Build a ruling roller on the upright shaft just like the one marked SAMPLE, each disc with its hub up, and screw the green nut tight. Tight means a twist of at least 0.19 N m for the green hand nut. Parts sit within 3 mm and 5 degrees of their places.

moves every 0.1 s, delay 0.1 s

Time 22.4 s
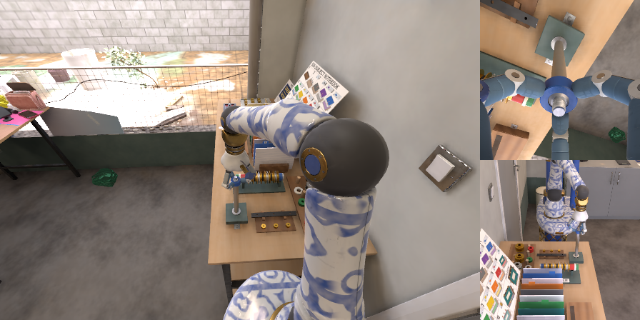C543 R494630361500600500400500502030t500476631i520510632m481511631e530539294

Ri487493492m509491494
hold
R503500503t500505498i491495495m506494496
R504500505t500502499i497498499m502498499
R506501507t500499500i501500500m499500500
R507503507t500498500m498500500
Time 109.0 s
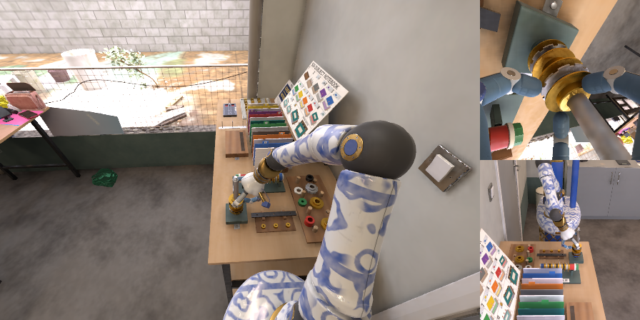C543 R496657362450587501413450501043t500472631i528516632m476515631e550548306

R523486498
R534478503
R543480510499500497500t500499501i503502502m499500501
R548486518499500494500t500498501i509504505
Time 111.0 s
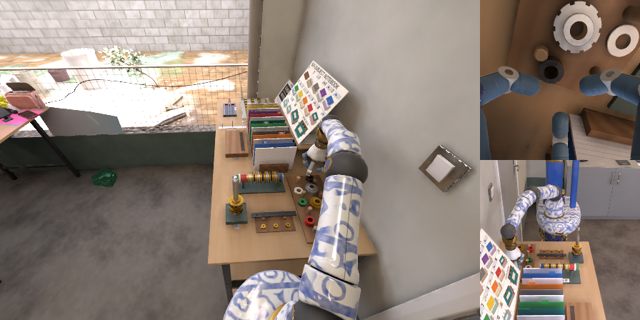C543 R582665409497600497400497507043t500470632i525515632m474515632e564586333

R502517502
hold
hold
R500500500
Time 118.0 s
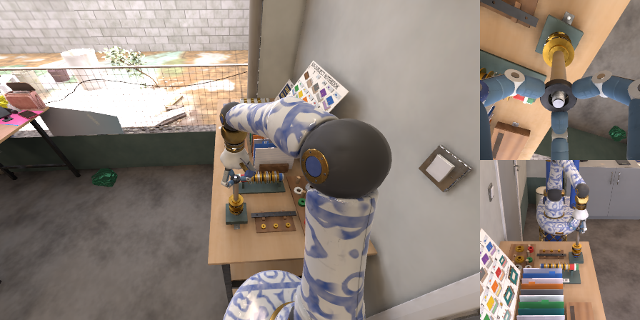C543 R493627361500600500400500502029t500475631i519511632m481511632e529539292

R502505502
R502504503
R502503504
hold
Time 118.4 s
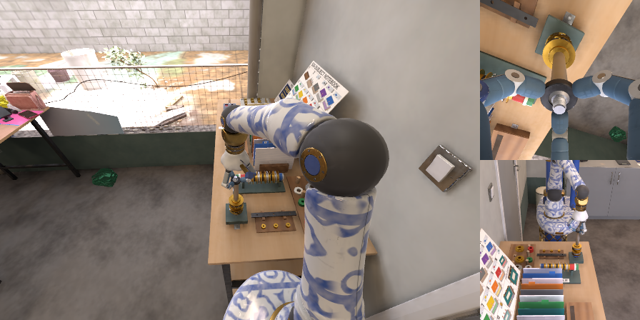C543 R493629362500600500400500502029t500475631i520511632m481511632e529539294

R502501503
hold
hold
R504500505t500504498i493496496m505496497
R506501507t500501500i499499500m501499500
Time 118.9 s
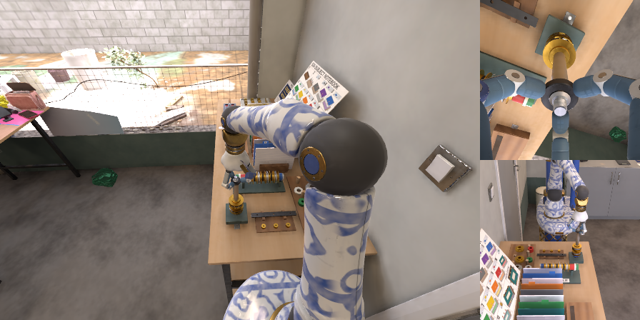C543 R494630362500600500400500502029t500476631i521511632m482511631e529539294

R507503508t500499500i499500500m499500500
R507505507t500497500i499499499m497501500
R507507504t500496500i497498498m497502500
R508507502500500501500t500496500i496497498m497502500
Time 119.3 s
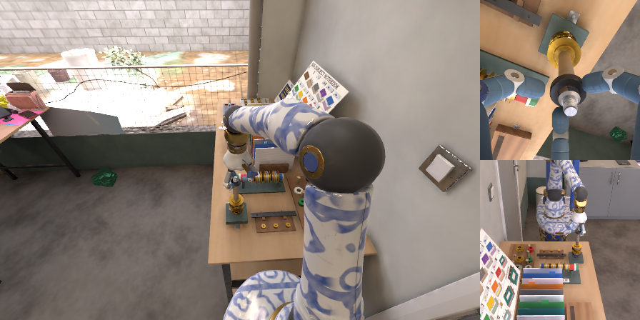C543 R495631363500600500400500502037t500475631i529516634m481511631e530540295

R507508501501500505500t500496501i496498498m494503501
R506509501501500510500i495498497
R504512501501500515500i493498497
R503514502500500518500t500499501
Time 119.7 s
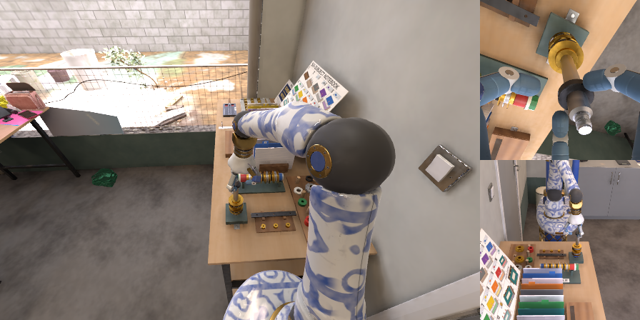C543 R497634363490600500400490502045t500470632i530515633m476514632e532540294

R502515502501500518500t500500501i492499498
R501516502501501518500
R501518502501501519500i491499497m499500500
R501520503501501518500i490498497
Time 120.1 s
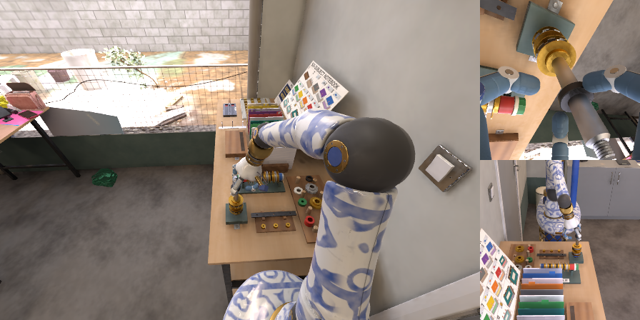C543 R497641363466594500406466502045t500470633i529516633m475515632e538540295

R501526503501501514500
R501532503501501508500i490498497
R501529503500500504500i489497497
R501521503
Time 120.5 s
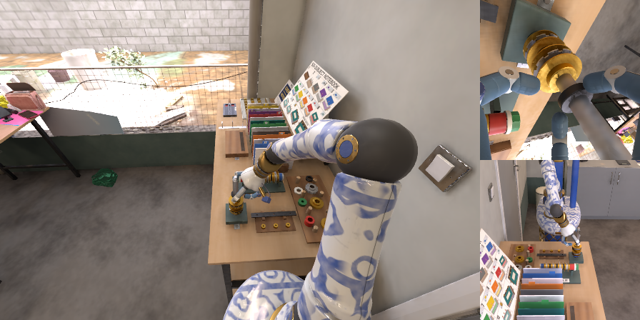C543 R496653363450587500413450501046t500470633i529517633m474515632e547545304

R501512503i488496497
hold
Ri488496496
Ri487496496
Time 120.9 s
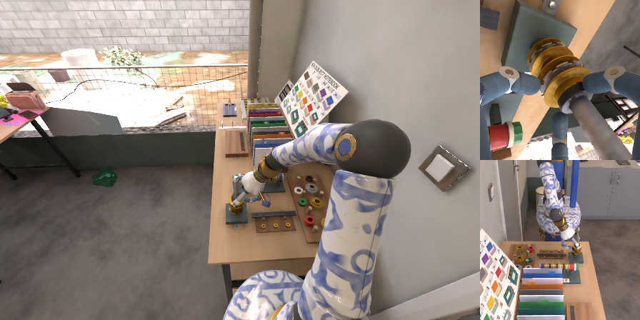C543 R496656363450587500413450501045t500470633i528516633m474515632e548547306

R501500503
R504498499i487495495
R508496496i487495495
R519488497i488495495
R530481499
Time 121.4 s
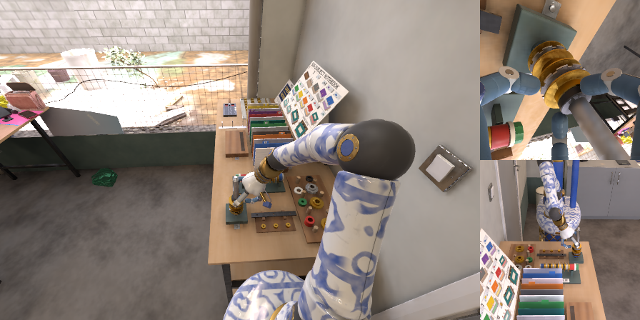C543 R497655361450587501413450501042t500470633i524514632m474515632e548546304

R540481498500500498500i499500500
R546486495500500495500i508502503
R549494493499500492500i510503503
R550502491499500491500i508503502
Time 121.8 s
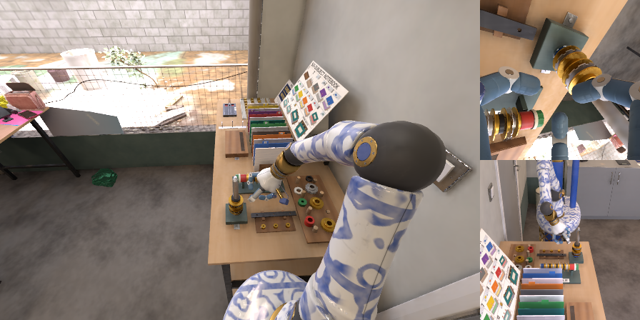C543 R513649360453588501412453501038t500470633i518512630m474515632e550542296

R551506491499500490500i504502501
R552507490499500489500
R552507490500500489500
R552507490500500489500
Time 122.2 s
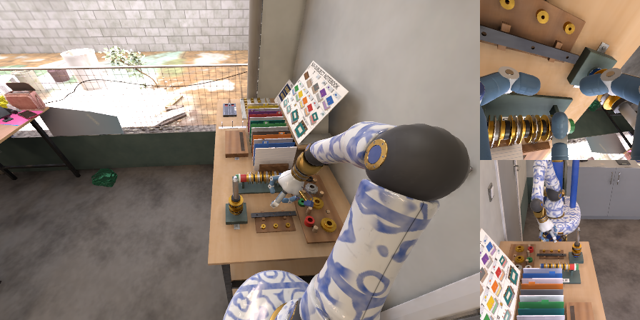C543 R534650356465594501406465502043t500470633i526515632m474515632e552541292

R551507490499500489500
R551507491499501489500
R551507491499501489500
R552508490500500488500
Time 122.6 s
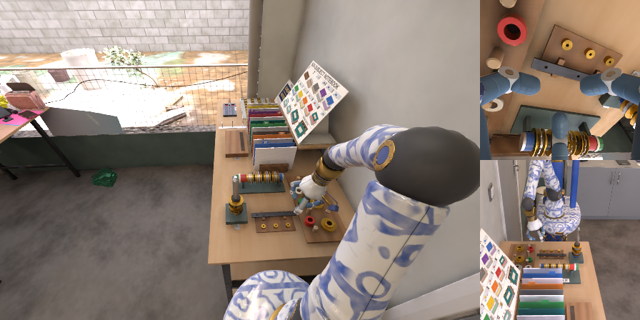C543 R556653353478598501402478502043t500470633i526515632m474515632e554541291

R551510490500500488500
R549514491499500489500
R542524493499500491500
R532533494500500493500
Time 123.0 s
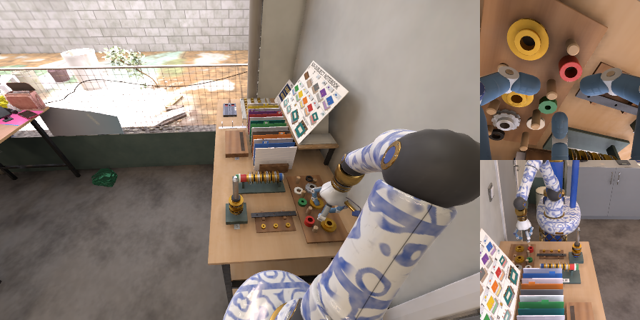C543 R577657349493600500400493503043t500470633i526515632m474515632e558542292

R519533496500500495500
R508526498
R502515500
hold
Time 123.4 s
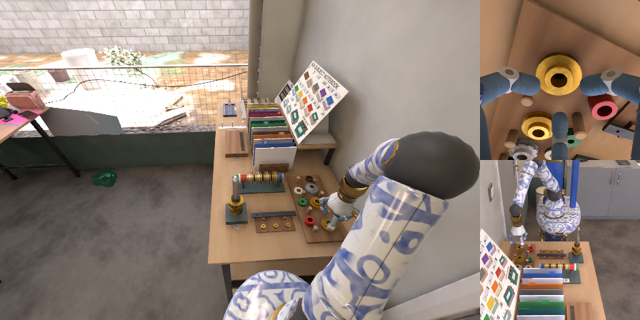C543 R586670347499600500400499502043t500470633i526515632m474515632e563547298

hold
hold
R500507500
R500513500
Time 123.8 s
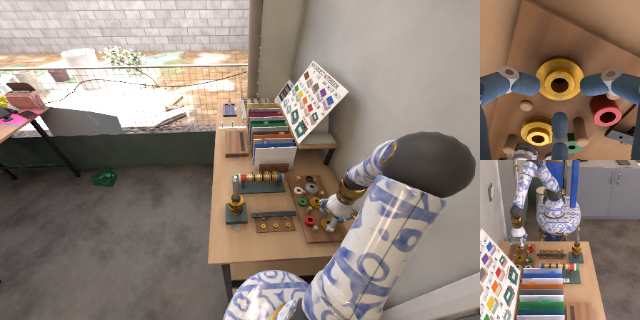C543 R586671347500600500400500503043t500470633i526515632m474515632e564547298

R500515500
R500513500
R500508500
hold
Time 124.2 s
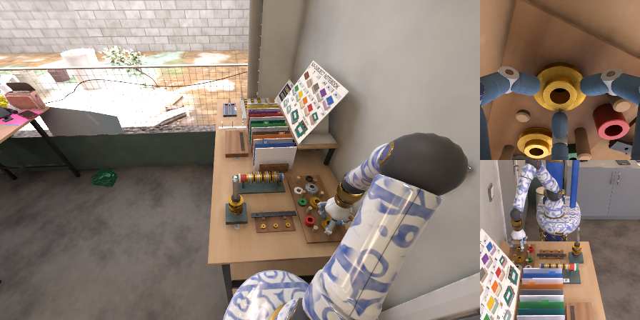C543 R586677347500600500400500502043t500470633i526515632m474515632e566550301

hold
Rt500504500i498499500m502499500
Rt500506500i493496500m507496500
Ri491495500m509495500
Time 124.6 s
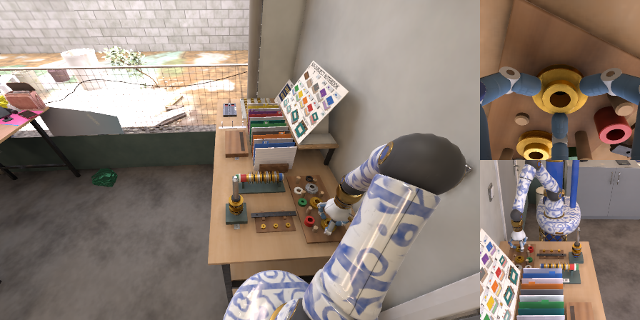C543 R586677347500600500400500502041t500472632i525515632m475514632e566550302

Rt500504500i496498500m504498500
Ri501500500m499501500
Rt500501499i496498498m505498498
Rt500504497i490495495m510495495
Rt500507496i486492492m514492492
Rt500507496
Ri488494493
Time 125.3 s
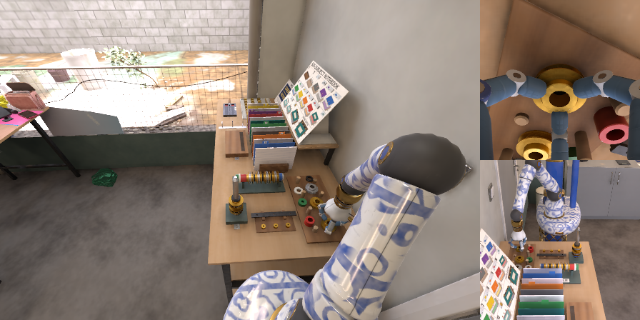C543 R586677347500600500400500502029t500477632i520511632m480511632e566550302

Rm512494493
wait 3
R500499500
R500492500
R500482500e490491493
R498467500
R495455501
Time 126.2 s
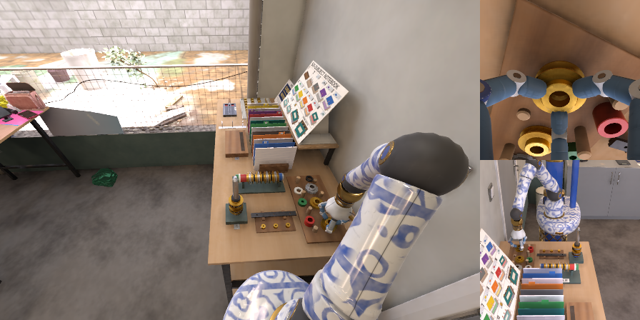C543 R586674347500600500400500503029t500477632i520511632m480511632e564549300

R490449502
R483448503
R475451504
R467455505
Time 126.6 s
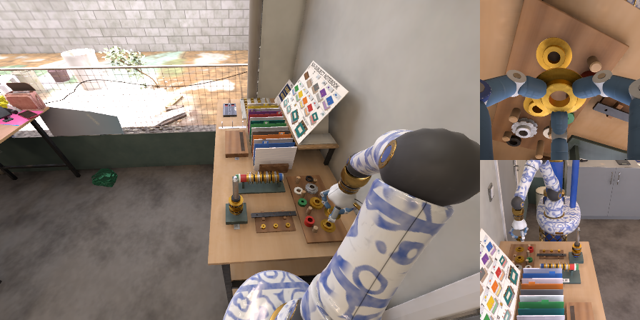C543 R582654348500600500400500503029t500477632i520511632m480511632e555541290

R460462506
R454468508
R451474508
R449477508
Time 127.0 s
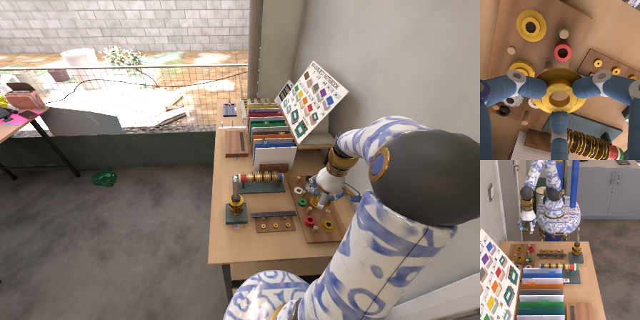C543 R567638350501600501400501503029t500477632i520511632m480511632e545536282

R448479508
R447480508
R447481508499499501500
R448480508i487495493
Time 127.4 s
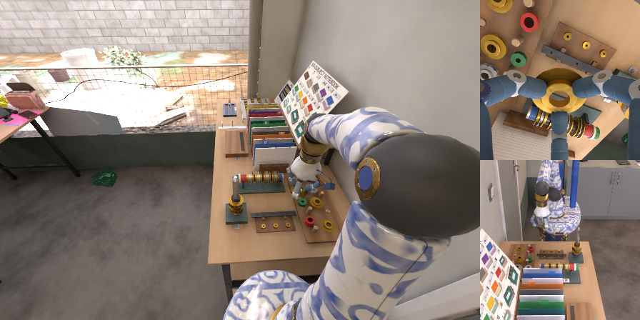C543 R545629353501600500400501503029t500477632i520511632m480511632e539534278

R448482508
R446485508
R445490509
R446494509
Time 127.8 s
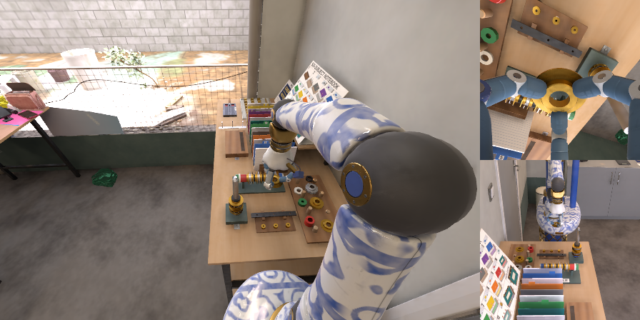C543 R523622356501600500400501502029t500477631i520511632m480511632e536535280

R447499508
R449502507
R459504506
R472503505
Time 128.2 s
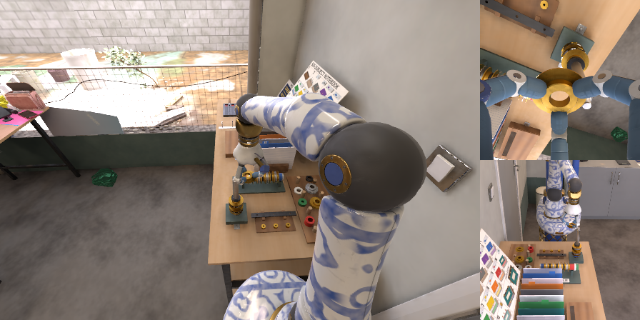C543 R501621360501600500400501502029t500477631i520511632m480511632e532537288

R487502502
R496500500
hold
R500499500
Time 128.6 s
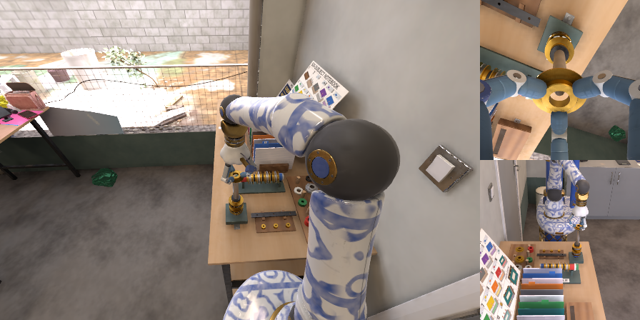C543 R494622361500600500400500502029t500477631i520511632m480511632e531538291

R500500501
R500502501
R500504501t500506497m513495493
R500506500
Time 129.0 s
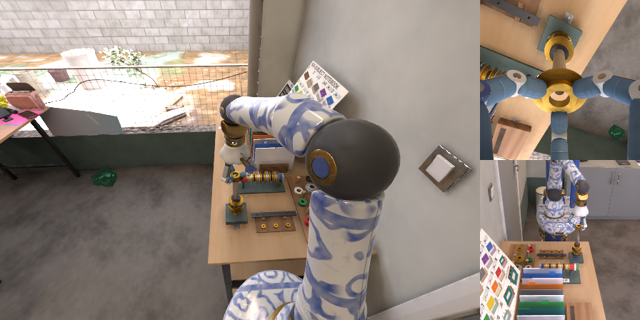C543 R493622361500600500400500502029t500477631i520511632m480511632e531538291

R500506500
R500506500
R500505500
R500505499
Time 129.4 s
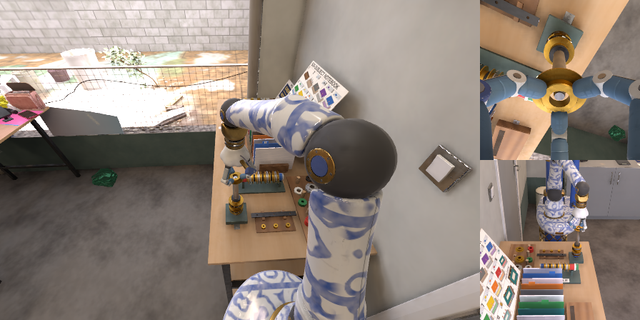C543 R493625361500600500400500502029t500477632i520511632m480511632e531539292

R500505499
R500506500
R500506500
R501506501
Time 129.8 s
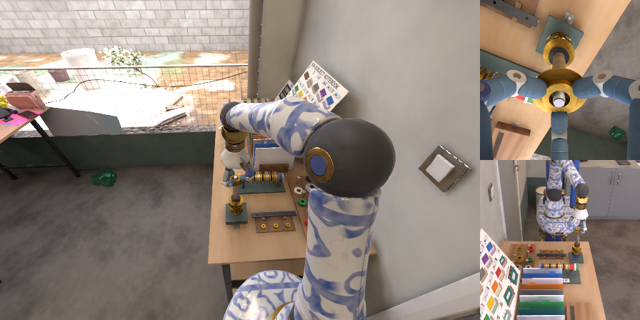C543 R493627361500600500400500502029t500477632i520511632m480511632e531539293

R501504502
R502504503
R502503503
R502502503
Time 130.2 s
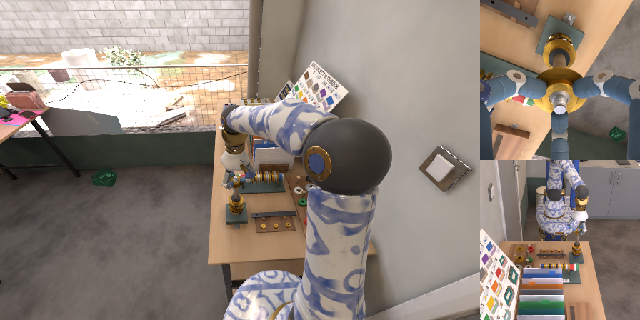C543 R494629362500600500400500502029t500477632i520511632m481511632e531540294

hold
hold
R503500505t500503498i492497496m507497496
R505501507t500501500i499499500m501499500
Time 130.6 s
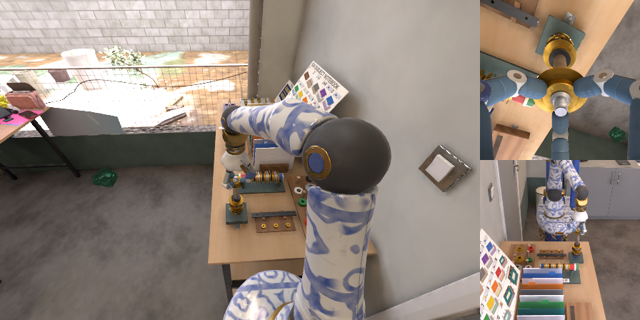C543 R494630362500600500400500502029t500477631i521511632m481511632e531540295

R506503508t500499500i499500500m499500500
R506505507t500498500i499499499m497501500
R507506504t500496500i497498498m496502500
R507507502500500501500t500496500i496497498
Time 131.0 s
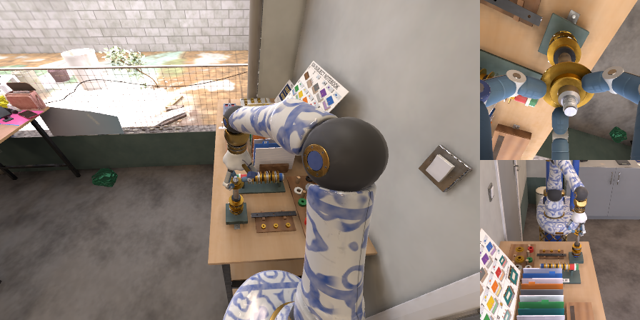C543 R495631363500600500400500502037t500476631i528516635m480512632e531540296

R507507501501500505500t500495500i497497497m495503500
R506508501501500509500t500496501i495496497m496502501
R505510501501500514500i493497496
R504513502500500516500t500499501m498501501
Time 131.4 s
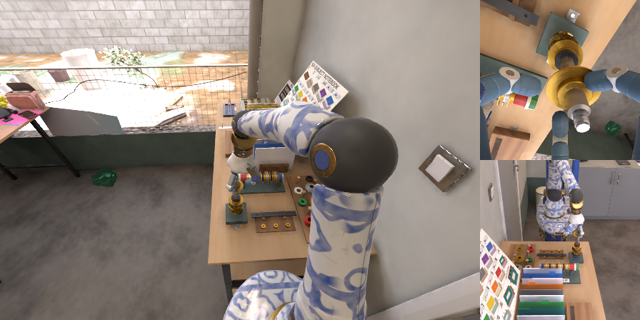C543 R497634363491600500400491502045t500471632i531517634m476514632e533540295

R503515502500500517500i492497496
R501516502501500517500i491497497
R501516502501501517500i490498497
R501516503501501517500
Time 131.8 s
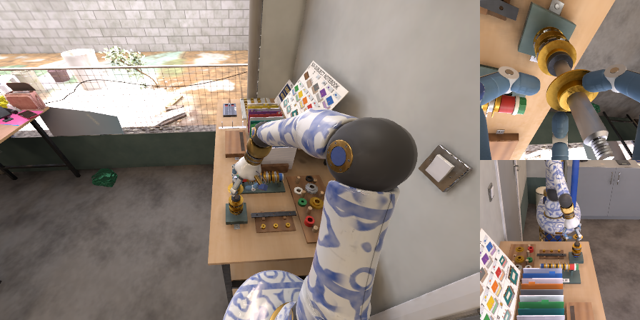C543 R497640363468595500405468501046t500470632i530515632m474515633e539540296

R501520503501501515500i489498497
R501524503501501512500
R501523503500501507500i488498497
R501518503
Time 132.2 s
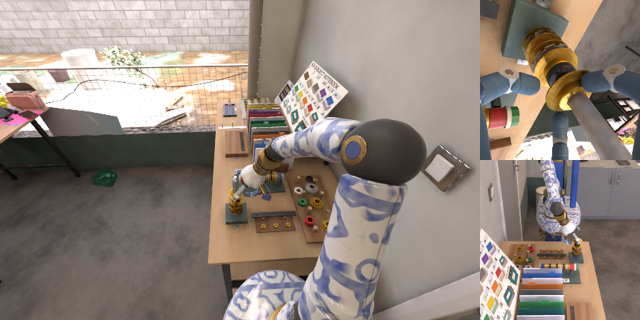C543 R496649363451587501413451501045t500470632i529515632m474515633e547544301

R500510503i487499497
R500504503
Ri487499497
Ri487498496
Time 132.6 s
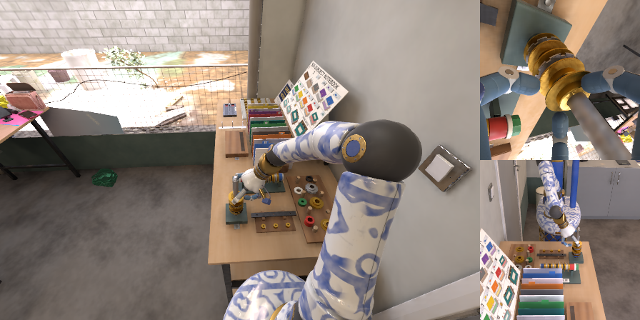C542 R496652363450587500413450502045t500470632i528515633m474515633e549546304

Ri487498496
R501500503i486498496
R503499500
R508496497
R519488498i487498495
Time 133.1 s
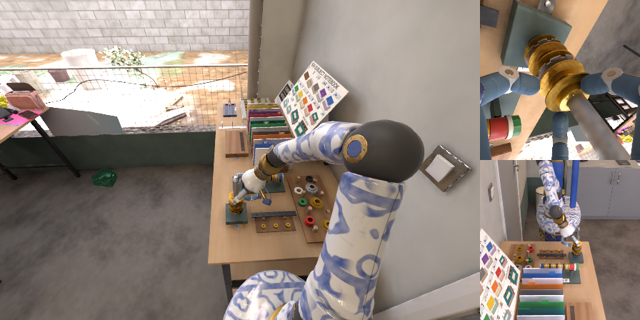C543 R497652362450587500413450502044t500470632i525516634m474515633e550545303

R531480501i489497495
R541481506500500498500i499499498
R546488511500499495500i508500502
R548497516500499492500i510501503
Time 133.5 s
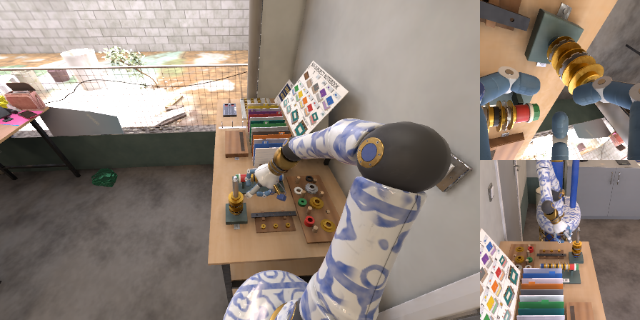C543 R510645363452588501412452502038t500470632i516514629m474515633e551543297

R549505520499499490500i508501503
R548509521499499490500
R548510522500499490500
R548510522500500489500
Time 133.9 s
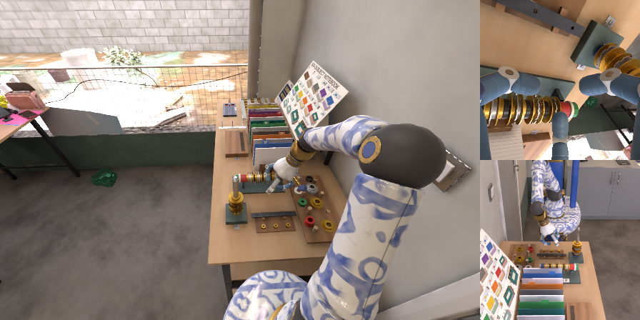C543 R531647371463593500407463501043t500470632i525515633m474515633e555546300

R548510522500500489500
R548510522500499489500
R548510522501499489500
R548510522501499489500
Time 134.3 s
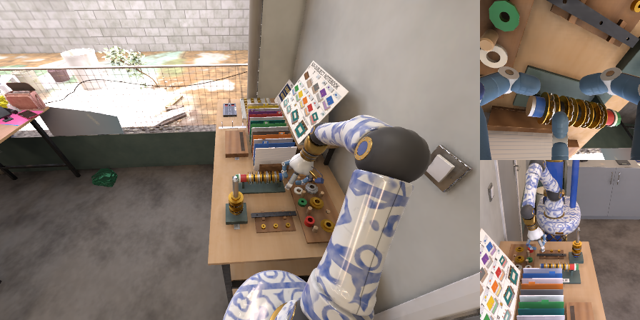C543 R551651380477597499403477500043t500470632i526515633m474515633e559551307

R548510522500500489500
R547512521500500489500
R545517521501500489500
R538527518501499491500
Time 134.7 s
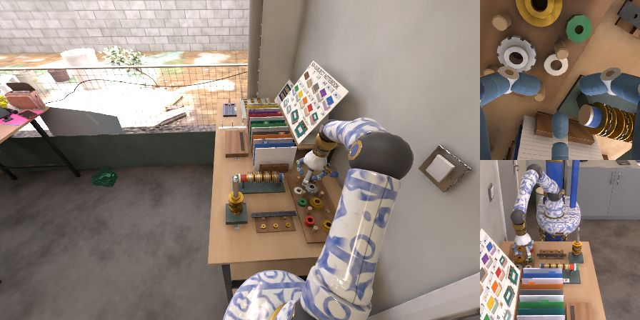C543 R571656389491600499400491499043t500470632i526515633m474515633e562559315

R529535514501499493500
R517534508501500495500
R507527503
R501516501
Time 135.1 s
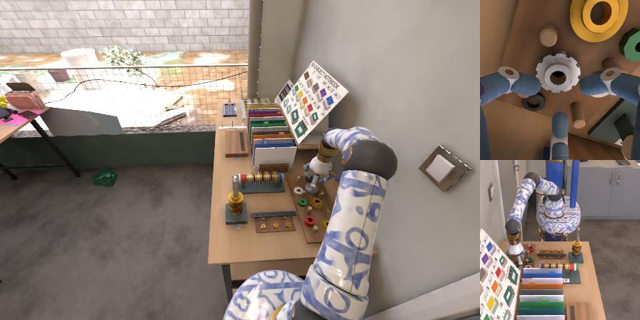C543 R582669394499600500400499499043t500470632i526515633m474515633e566569322

hold
hold
hold
R500500500
R500501500
